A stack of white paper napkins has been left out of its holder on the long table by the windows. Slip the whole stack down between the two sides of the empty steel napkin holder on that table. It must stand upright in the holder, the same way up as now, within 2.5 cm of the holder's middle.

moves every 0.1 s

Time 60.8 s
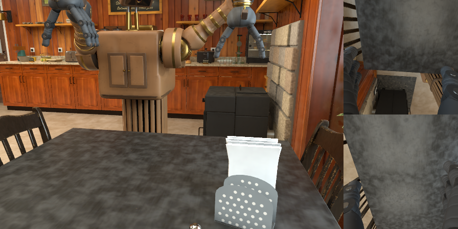C513 R426494458500600500598500480126t500425645i523574647m500574647r477574647e410465537 L557504490500600500402500520126t500576645i523426647m500426647r477426647e577447574

hold
hold
L501500500
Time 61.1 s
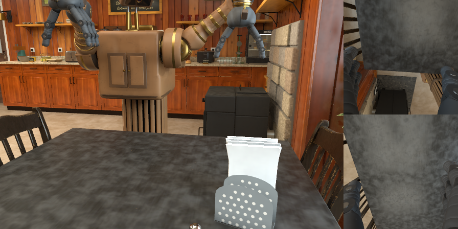C513 R426494457500600500598500480126t500425645i523574647m500574647r477574647e410465537 L557504490500600500402500520126t500576645i523426647m500426647r477426647e577447574

L504500500499499500500
L507501499498497500500
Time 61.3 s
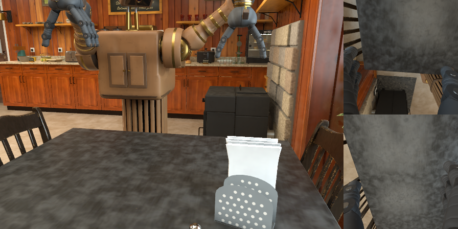C513 R426494457500600500598500480126t500425645i523574647m500574647r477574647e410465536 L558504490500600499402500518126t500576645i523426647m500426647r477426647e578448574

L509501498498497500500
L511501498498496500500
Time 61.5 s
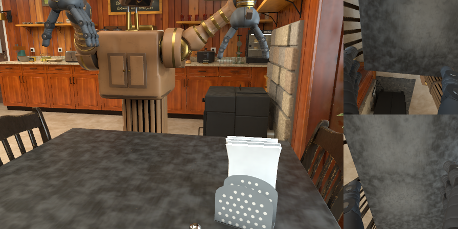C513 R427494457500600500598500480126t500425645i523574647m500574647r477574647e410465536 L560504489500600497401500516126t500576645i523426647m500426647r477426647e579450574

R500499501 L513502498498495500500
L515503496497494499500
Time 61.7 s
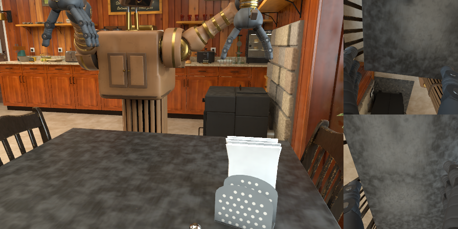C513 R426494458500600500598500480126t500425645i523574647m500574647r477574647e410465536 L563505489500600496401501512126t500576645i523426647m500426647r477426647e582452575

L517504495496493499500
L519505495496492500500
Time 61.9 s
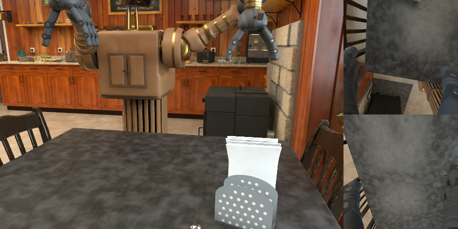C513 R426494458500600500598500480126t500425645i523574647m500574647r477574647e410465537 L567506487501600492400501506126t500576645i523426647m500426647r477426647e584456575

L520506495496492500500
L520508494495491500500
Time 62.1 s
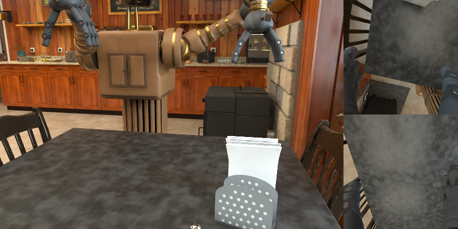C513 R427494458500600500598500480126t500425645i523574647m500574647r477574647e410464537 L572508486501599489400501499126t500576645i523426647m500426647r477426647e587462575

L520509492495490500500
L520511492495489500500
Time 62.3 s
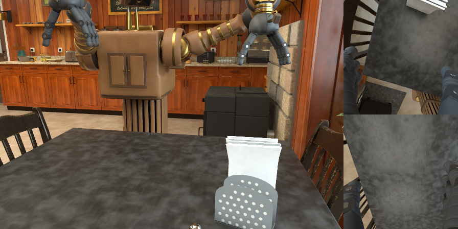C513 R427494458500600500598500480126t500425645i523574647m500574647r477574647e410464537 L577510484502599485400500491126t500576645i523426647m500426647r477426647e590468575

L520512491495488500500
L519513489495488501500
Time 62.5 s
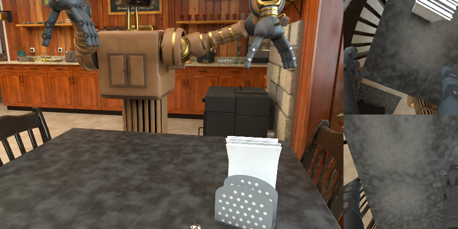C513 R427494458500600500598500480126t500425645i523574647m500574647r477574647e410464537 L581513482502598482402499482126t500576645i523426647m500426647r477426647e593476575

L518515488495487501500
L516517488494486501500
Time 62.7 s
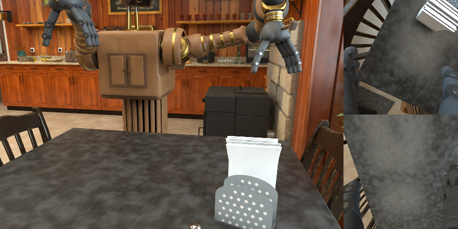C513 R426494458500600500598500480126t500425645i523574647m500574647r477574647e410464537 L585516479503598478404497472126t500576645i523426647m500426647r477426647e595483573

L514517486494486502500
L511518484495486503500e500533488
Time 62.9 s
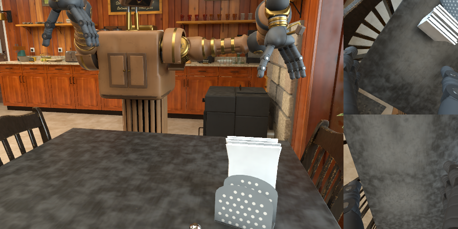C513 R427494457500600500598500480126t500425645i523574647m500574647r477574647e410464537 L588520476504597474408493462126t500576645i523426647m500426647r477426647e596495570

L509519484496485502500e498532487
L505519483496485502500e495538484
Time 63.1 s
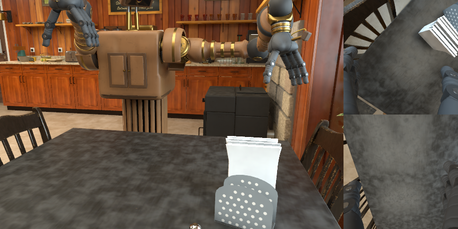C513 R427494458500600500598500480126t500425645i523574647m500574647r477574647e410465537 L590525472505596472413490452126t500576645i523426647m500426647r477426647e595501567

L502518481496485503500e492539482
Re500503499 L500519480496486503500e490536480
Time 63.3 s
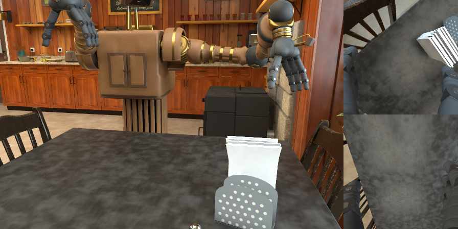C513 R426494458500600500598500480126t500425645i523574647m500574647r477574647e411463537 L590529468505595469419486443126t500576645i523426647m500426647r477426647e594510563

L497518480496486503500e487534479
L493517480496486504500
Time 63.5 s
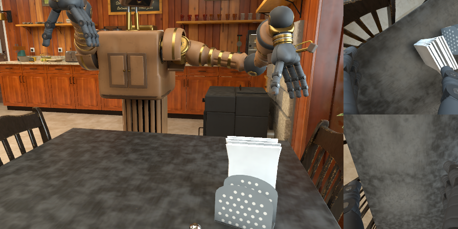C513 R427494457500600500598500480126t500425645i523574647m500574647r477574647e411465537 L589533463506594467426482435126t500576645i523426647m500426647r477426647e591518558

L489515479497486504500
L487514480497486503500
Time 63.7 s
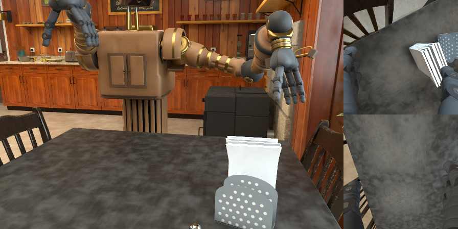C513 R427494458500600500598500480126t500425645i523574647m500574647r477574647e410465537 L587536458506594466435478428126t500576645i523426647m500426647r477426647e587524553

L484512480497487503500
L483510481498488503500
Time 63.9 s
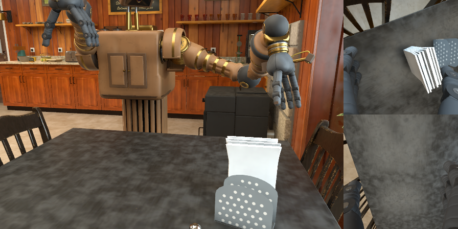C513 R427494458500600500598500480126t500425645i523574647m500574647r477574647e411465537 L583539454507593465442475422126t500576645i523426647m500426647r477426647e582530548

L482509481498488504500
L480507482498489503500
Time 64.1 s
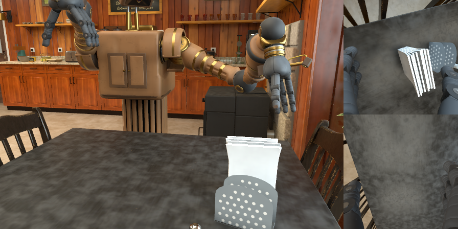C513 R427494457500600500598500480126t500425645i523574647m500574647r477574647e411465537 L579541450508593465451473417126t500576645i523426647m500426647r477426647e577534543

L479505483498490503500
L479504484498490503500
